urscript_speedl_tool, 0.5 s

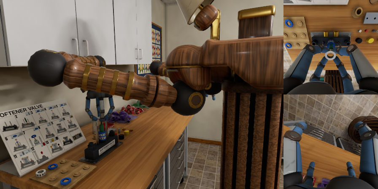R 491 278 1562, 0 100 0, -70 0 -72, 195, tips 0 -110 179, 109 0 179, 0 109 179, -109 0 179. L -226 268 970, 0 100 0, -35 0 94, 32, tips 0 25 178, 26 0 178, 0 -27 178, -26 0 178. Base. Camera 1411, 0 15 99, 100 3 0

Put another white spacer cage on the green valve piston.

speedl(in_tool([0.000, 0.000, 0.000, 0.00, 0.00, 0.00]), a=5) # right
rq_move(0) # right
set_thumb([0.000, 0.000, 0.000]) # right
set_index([0.000, 0.000, 0.000]) # right
set_middle([0.000, 0.000, 0.000]) # right
set_ring([0.000, 0.000, 0.000]) # right
speedl(in_tool([-0.003, 0.002, 0.087, 0.00, 0.00, 0.00]), a=5) # left
rq_move(232) # left
set_thumb([0.000, 0.000, 0.000]) # left
set_index([0.000, -0.003, 0.000]) # left
set_middle([0.000, 0.000, 0.000]) # left
set_ring([0.000, 0.000, 0.000]) # left
set_base([0.000, 0.000, 0.000])
